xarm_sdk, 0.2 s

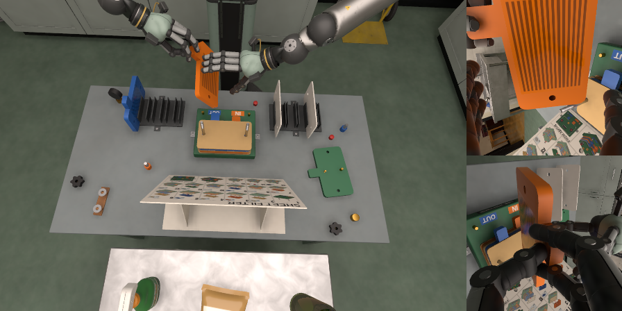R 412 -108 296, 9 76 -64, -3 64 76, 8, tips 0 -5 140, 23 -6 142, 0 21 148, -23 -9 142. L 473 -10 258, 2 -84 -55, 0 55 -84, 126, tips 0 76 145, 23 -74 147, 0 -74 147, -23 -74 147. Base. Camera 987 32 906, -37 1 -93, -4 100 3
right.set_servo_cartesian([412.1, -107.7, 295.9, 129.9, 4.5, 177.0])
right.set_gripper_position(55)
right.move_thumb(0.0, -4.9, 140.3)
right.move_index(23.0, -5.6, 142.1)
right.move_middle(0.0, 20.9, 148.0)
right.move_ring(-23.0, -9.1, 141.7)
left.set_servo_cartesian([473.3, -9.7, 257.8, -123.2, 0.5, -179.3])
left.set_gripper_position(850)
left.move_thumb(0.0, 75.6, 145.2)
left.move_index(23.0, -74.4, 146.8)
left.move_middle(0.0, -73.7, 146.7)
left.move_ring(-23.0, -73.8, 146.8)
base.move(0.0, 0.0, 0.0)

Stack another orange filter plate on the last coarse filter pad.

right.set_servo_cartesian([411.3, -105.2, 296.2, 129.7, 4.6, 177.0])
right.set_gripper_position(0)
right.move_thumb(0.0, 14.9, 128.3)
right.move_index(23.0, -2.7, 144.0)
right.move_middle(0.0, -18.1, 126.0)
right.move_ring(-23.0, -6.3, 143.5)
left.set_servo_cartesian([472.5, -8.3, 258.0, -123.2, 0.5, -179.3])
left.move_thumb(0.0, 74.6, 145.3)
left.move_index(23.0, -74.3, 146.9)
left.move_middle(0.0, -73.0, 147.1)
left.move_ring(-23.0, -73.0, 147.0)
base.move(-0.1, 0.0, 0.0)
